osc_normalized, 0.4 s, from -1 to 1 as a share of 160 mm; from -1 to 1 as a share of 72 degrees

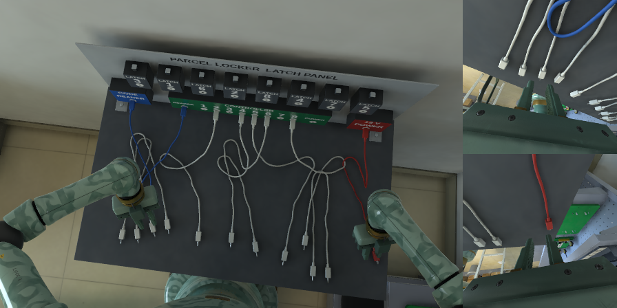R 305 -399 58, -51 -16 -84, 29 -96 1, 25. L 310 222 57, -48 -21 -85, 40 -92 0, 25. Base. Camera 293 -19 1203, 20 3 -98, 13 -99 0

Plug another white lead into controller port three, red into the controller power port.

[0.041, -0.130, -0.005, 0.001, 0.000, -0.007, 0.55, 0.000, 0.000, 0.000, 0.000, 0.000, 0.000, 0.55, 0.000, 0.000, 0.000]
